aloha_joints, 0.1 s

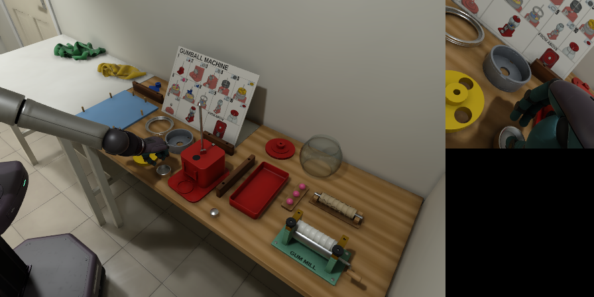R joints 14 33 14 92 49 33 -84, 632 70 61, 10 9 -99, 73 67 14, 20, tips 15 30 124, 24 64 125, 6 65 125, -10 40 66, -22 39 60. Torso joints 535. Base. Camera 730 -745 823, 12 73 -67, 99 -17 0
[0.252, 0.574, 0.238, 1.600, 0.852, 0.571, -1.466, 0.21, 0.015, 0.030, 0.124, 0.024, 0.064, 0.125, 0.006, 0.065, 0.125, -0.010, 0.040, 0.066, -0.022, 0.039, 0.060, 0.535, 0.000, 0.000, 0.000]

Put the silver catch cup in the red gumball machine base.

[0.295, 0.574, 0.236, 1.598, 0.855, 0.598, -1.493, 0.21, 0.015, 0.029, 0.124, 0.024, 0.064, 0.125, 0.006, 0.065, 0.125, -0.010, 0.040, 0.066, -0.021, 0.039, 0.059, 0.535, 0.000, 0.000, 0.000]
